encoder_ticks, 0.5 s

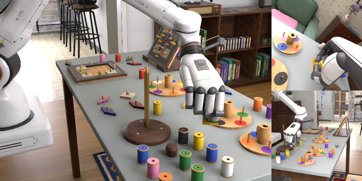R joints 20 29 93 -66 72 87, 593 -344 823, 0 -5 -100, -21 -98 5, 0, tips 25 50 154, 27 78 156, 9 62 94, -14 58 84, -30 58 76. Torso joints 382. Base. Camera 75 -1003 1246, 38 85 -37, 91 -41 -1
2276,2379,3106,1293,2862,3039,0,25,50,154,27,78,156,9,62,94,-14,58,84,-30,58,76,382,0,0,2048

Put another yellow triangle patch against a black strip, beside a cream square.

2152,2255,3278,1286,2814,3086,0,25,54,152,27,73,154,9,64,89,-14,60,80,-30,59,73,382,0,0,2048
